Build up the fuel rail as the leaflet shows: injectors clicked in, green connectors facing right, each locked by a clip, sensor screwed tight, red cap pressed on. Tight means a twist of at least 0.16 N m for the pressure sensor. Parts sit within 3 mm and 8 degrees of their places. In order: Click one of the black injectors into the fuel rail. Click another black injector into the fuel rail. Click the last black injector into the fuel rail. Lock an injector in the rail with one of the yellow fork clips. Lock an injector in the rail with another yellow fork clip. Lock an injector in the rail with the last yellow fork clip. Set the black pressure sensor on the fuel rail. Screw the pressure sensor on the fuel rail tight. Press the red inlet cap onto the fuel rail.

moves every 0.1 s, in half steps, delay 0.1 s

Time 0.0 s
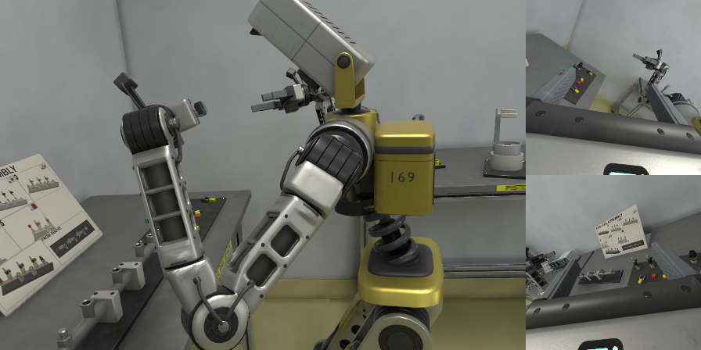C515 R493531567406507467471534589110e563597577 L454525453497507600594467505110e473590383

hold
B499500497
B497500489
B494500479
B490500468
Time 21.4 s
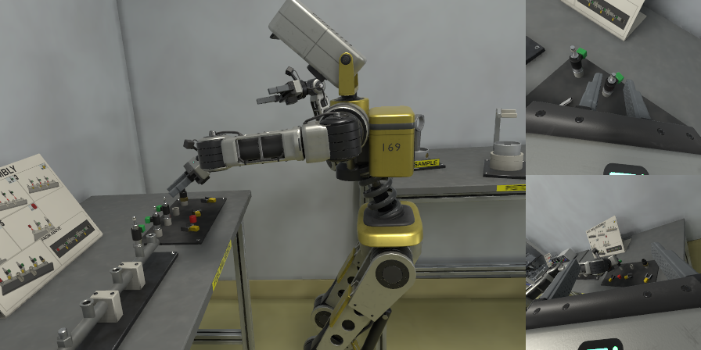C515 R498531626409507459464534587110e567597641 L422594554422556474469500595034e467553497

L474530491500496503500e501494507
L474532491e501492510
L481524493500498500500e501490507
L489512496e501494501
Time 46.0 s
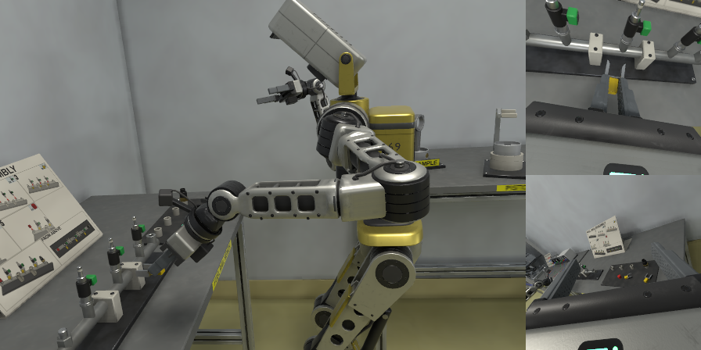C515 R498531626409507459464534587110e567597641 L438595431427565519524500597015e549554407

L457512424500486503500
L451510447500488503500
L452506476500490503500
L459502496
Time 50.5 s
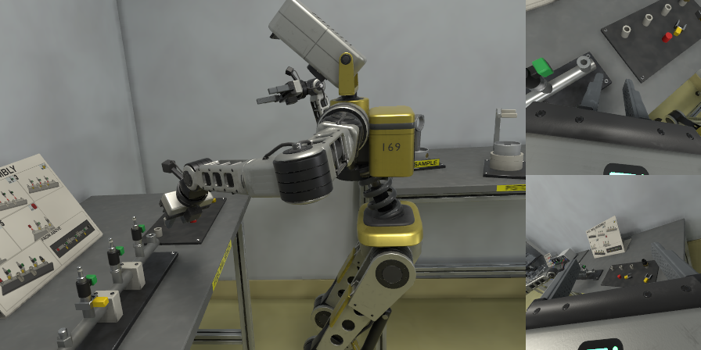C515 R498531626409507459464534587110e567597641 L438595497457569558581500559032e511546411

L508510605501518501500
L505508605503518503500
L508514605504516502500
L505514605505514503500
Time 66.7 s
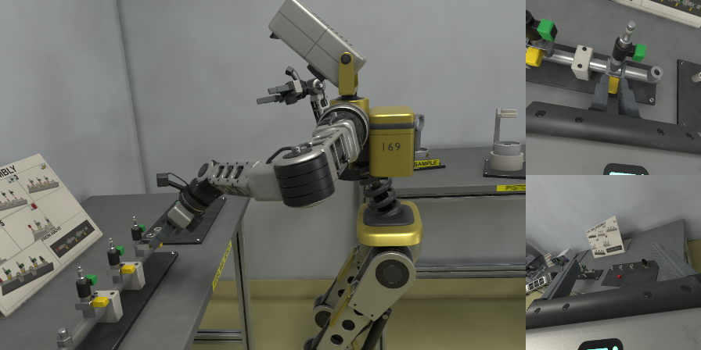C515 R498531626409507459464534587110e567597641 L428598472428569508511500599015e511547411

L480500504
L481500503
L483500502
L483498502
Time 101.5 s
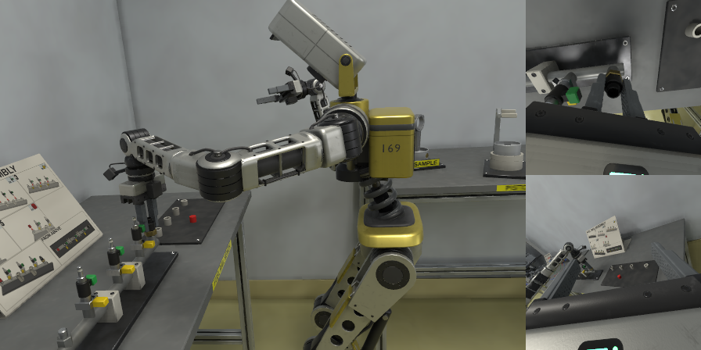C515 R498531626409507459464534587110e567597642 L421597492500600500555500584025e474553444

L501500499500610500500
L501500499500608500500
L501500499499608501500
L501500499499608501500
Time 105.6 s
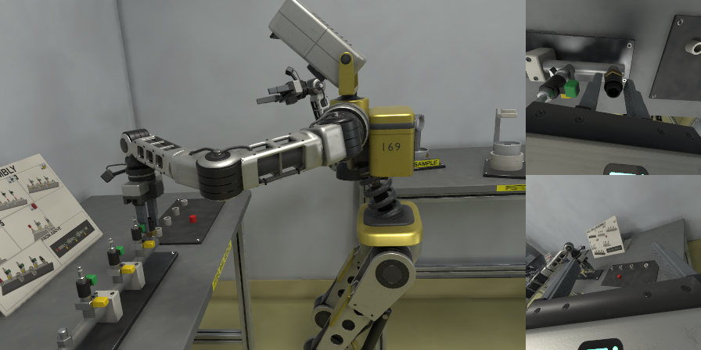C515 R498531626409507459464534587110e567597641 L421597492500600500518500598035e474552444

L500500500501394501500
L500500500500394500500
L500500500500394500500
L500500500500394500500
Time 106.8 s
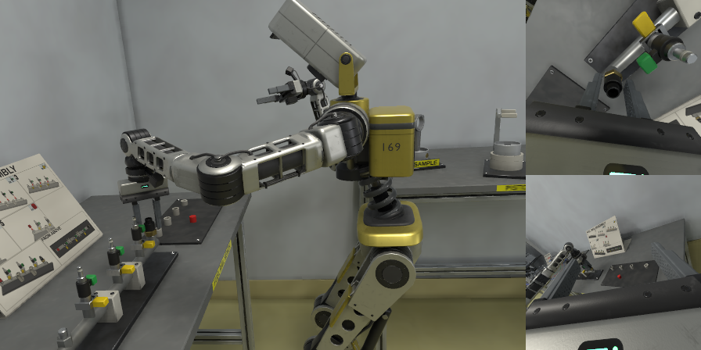C515 R498531626409507459464534587110e567597641 L421597492500600500410500456035e474555444

L500500500500500500465
hold
L500500500
hold
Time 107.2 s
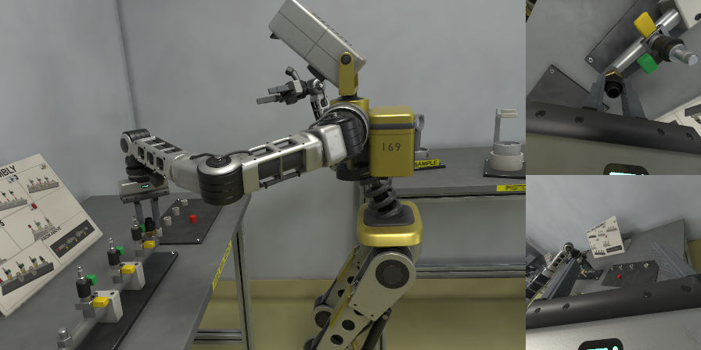C515 R498531626409507459464534587110e567597641 L421597492500600500410500456025e474555444

L500500500500508500500
L500500500500544500500
L500500500500582500500
L500500500500600500500
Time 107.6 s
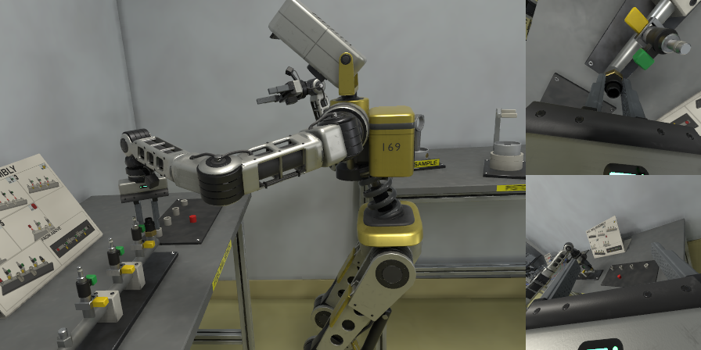C515 R498531626409507459464534587110e567597641 L421597492500600500405500469025e474555444

L500500500500602500500
L500500500500602500500
L500500500500602500500
L500500500499604501500
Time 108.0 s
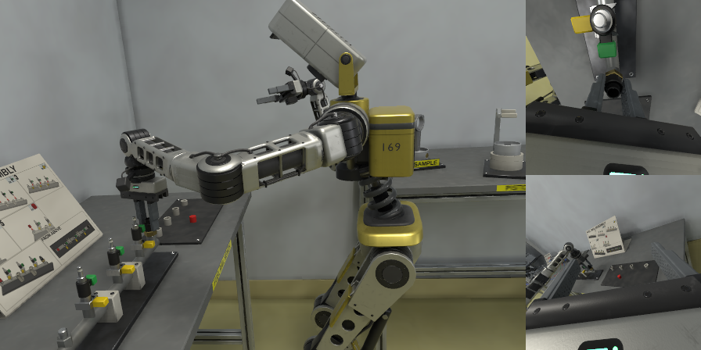C515 R498531626409507459464534587110e567597641 L421597492500600501415500553025e474554444

L500500500499604501500
L500500500500602500500
L501500499499602501500
L501500499499602501500
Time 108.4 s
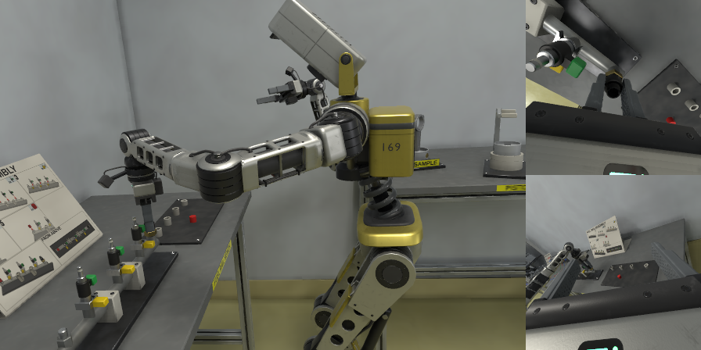C515 R498531626409507459464534587110e567597641 L421597492500600500477500597025e474553444

L501500499500602500500
L501500499500604500500
L501500499499604501500e500490497
L501500499499602501500
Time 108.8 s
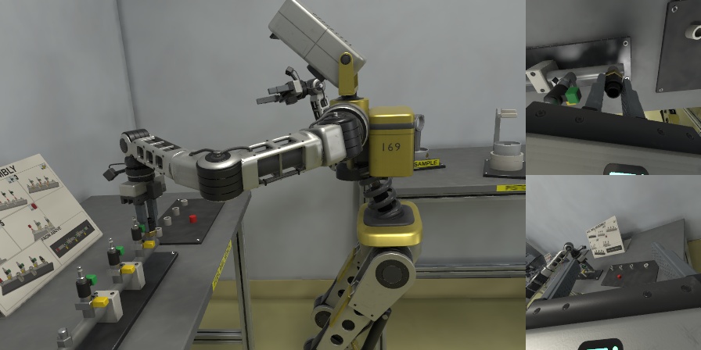C515 R498531626409507459464534587110e567597641 L421597492500600500553499585025e474553444

L501500499499602501500
L501500499499602501500
L501500499499602501500
L500500497499604501500
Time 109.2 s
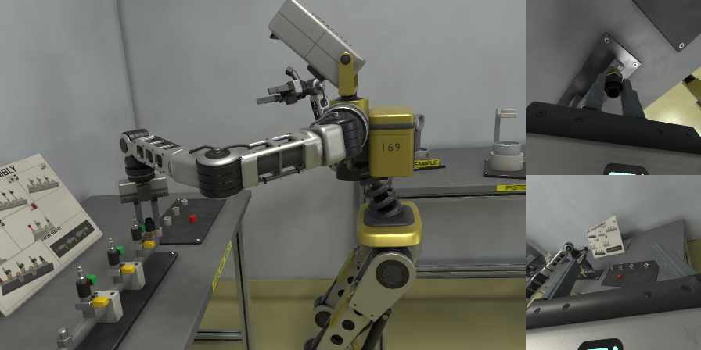C515 R498531626409507459464534587110e567597641 L421597492500600500597499523025e474551443

L500500497499604501500
L500500497499602501500
L500500497499602501500
L499500499500604500500
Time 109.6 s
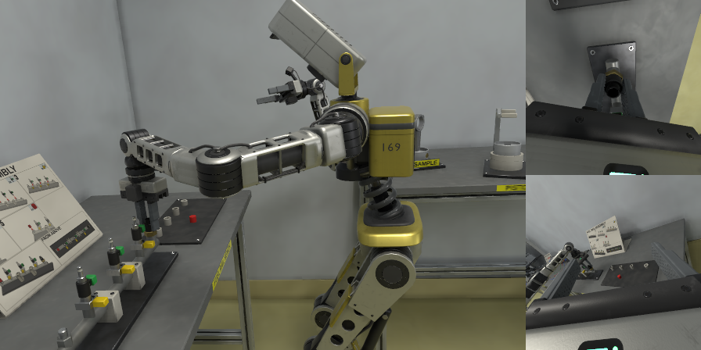C515 R498531626409507459464534587110e567597641 L421597492501600500585500448025e474551444

L499500499500598500500
L500500500501562501500
L501500499500522500500
L503500500
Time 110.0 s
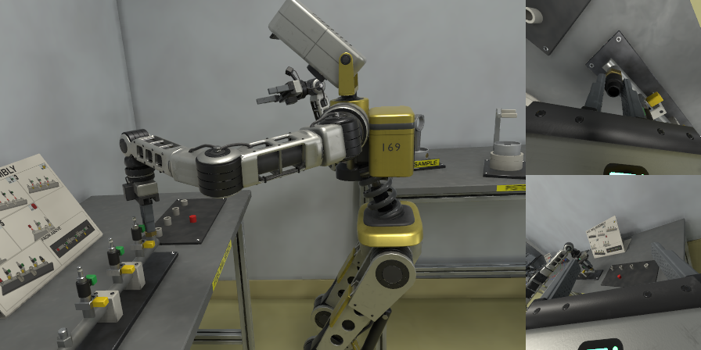C515 R498531626409507459464534587110e567597641 L421597492500600500546500411025e474551443

hold
L503500500500504500511
hold
hold
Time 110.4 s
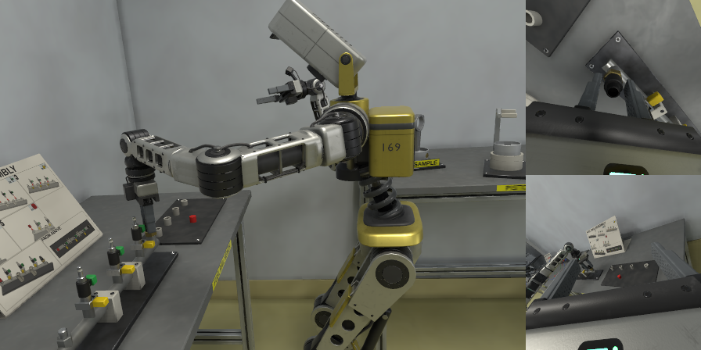C515 R498531626409507459464534587110e567597641 L421597492500600500545500410036e474551443

hold
L500500500500492500500
L500500500500454500500
L500500500500414500500
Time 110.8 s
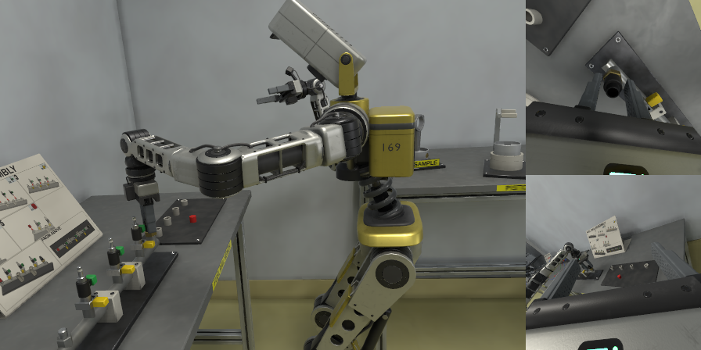C515 R498531626409507459464534587110e567597641 L421597492500600501551500414036e474551443

L500500500500396500500
L500500500500392500500
L500500500500390500500
L499496501500398500500e499492501
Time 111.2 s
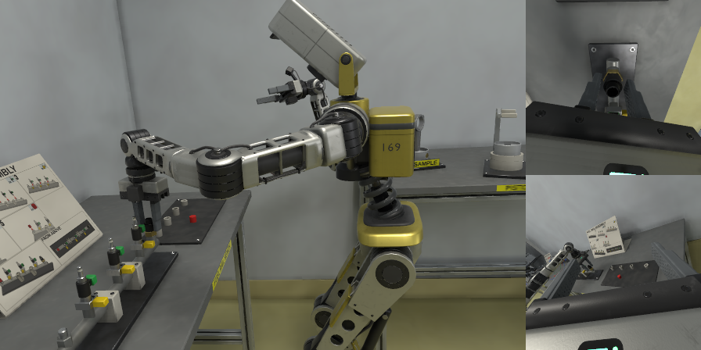C515 R498531626409507459464534587110e567597641 L422597492500600500597500475036e474551443

L500472500500438500500
L501448504503480500500
L505444527514498501500
L511454555527504503500
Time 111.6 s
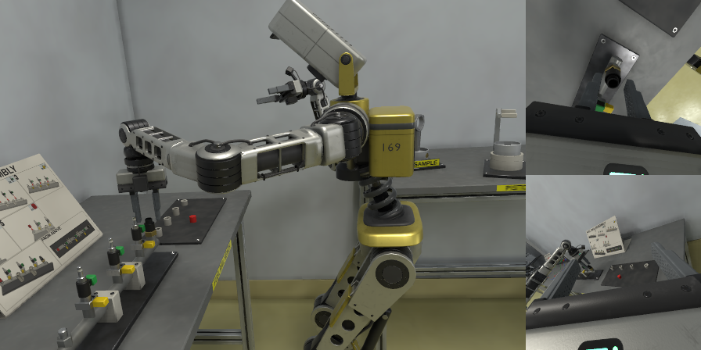C515 R498531626409507459464534587110e567597641 L422590493500600502599500513036e474549443

L519482579534506505500
L527514591535504504503
L529534597537504502500
L531542595540504502500
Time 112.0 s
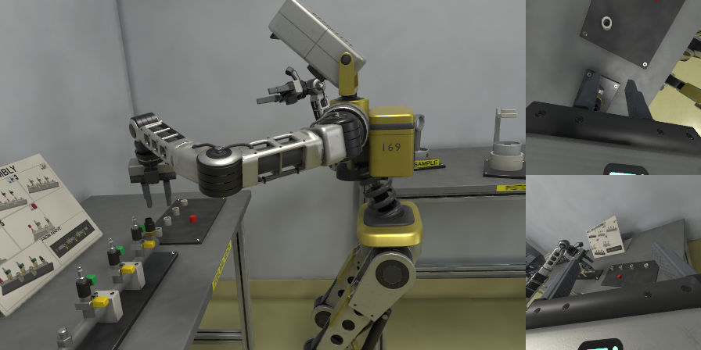C515 R498531626409507459464534587110e567597641 L426588511497596527599500510039e474551443

L531544593540504502500
L530544591540504502500
L530546591540504502500
L528546590537502502500
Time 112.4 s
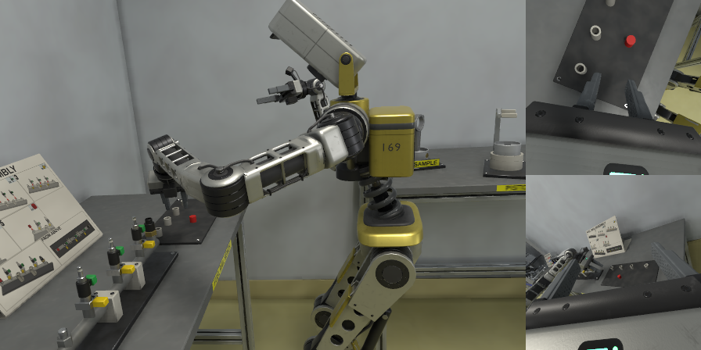C515 R498531626409507459464534587110e567597641 L432598532496584554600500507039e476560443

L522540579537502502500
L516534566540502502500
L510530550540502502500
L506524537537502502500
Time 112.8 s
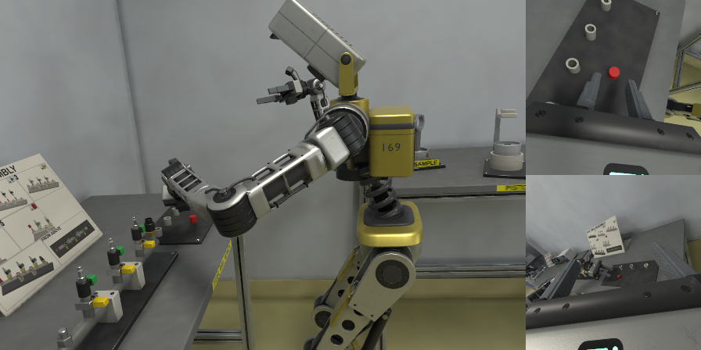C515 R498531626409507459464534587110e567597641 L437606548496565576600500506039e478572446

L503512519523500501500
L501504504
hold
hold
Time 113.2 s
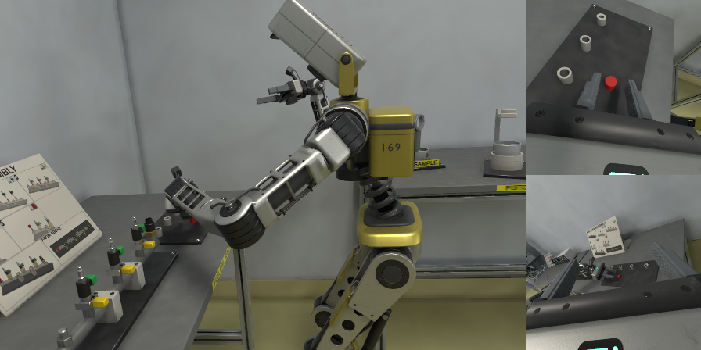C515 R498531626409507459464534587110e567597641 L437608552495554584600500506039e481579446

L498518513
L497534524
L498536525
L499526517
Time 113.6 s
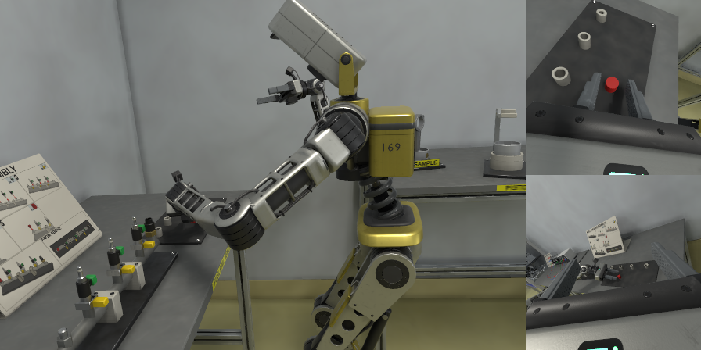C515 R498531626409507459464534587110e567597641 L437613555496555584600500505039e481581449

L499514508
L500506503
hold
hold
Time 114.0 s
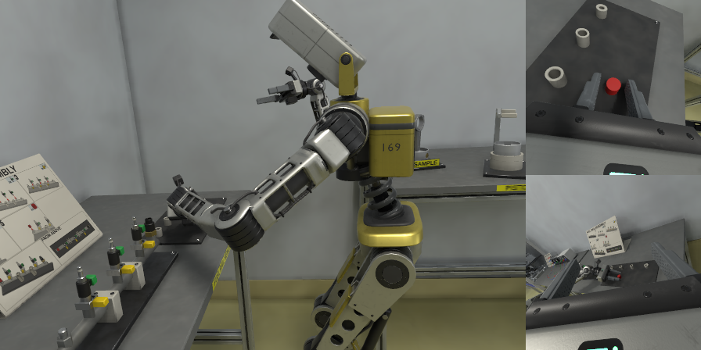C515 R498531626409507459464534587110e567597641 L437616557495555584600500505039e481583452

L500500500500500500461
hold
hold
hold
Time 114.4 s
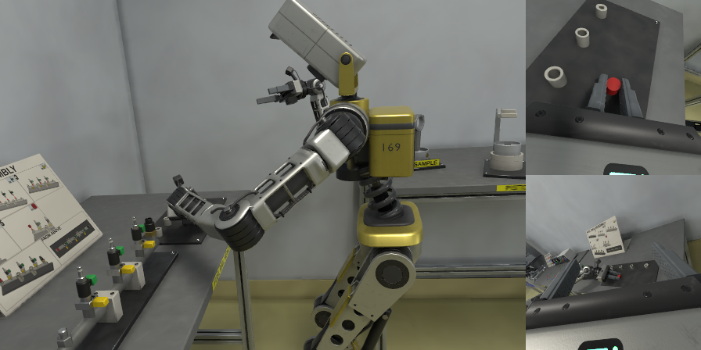C515 R498531626409507459464534587110e567597641 L437616557495555584600500505020e481583452

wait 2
L499474499
L496446493500498500500
L486432472501496501500
L475428450503494500500
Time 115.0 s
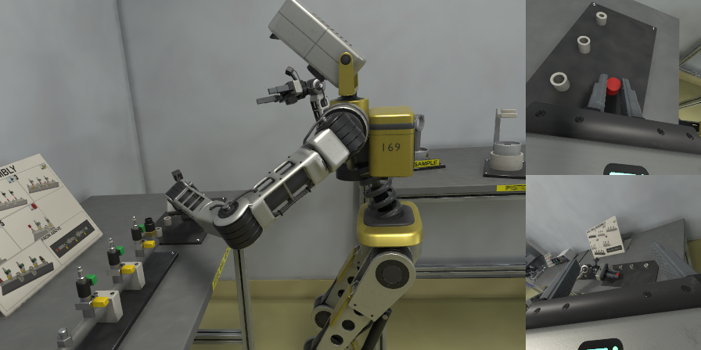C515 R498531626409507459464534587110e567597641 L436610556495555584600500506020e480580450

L466432431501492499500
L464442420501492499500
L464450411500490500500
L465454409500490500500
